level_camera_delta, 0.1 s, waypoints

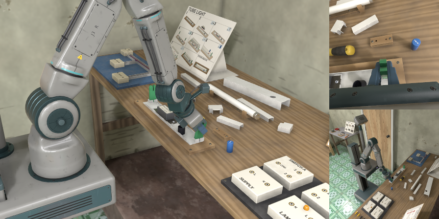R 127 618 1113, 48 78 40, 46 16 -87, 12. Base. Camera 1528, 0 44 90, 100 -1 0

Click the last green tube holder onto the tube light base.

R498502502493501490489 B500500500
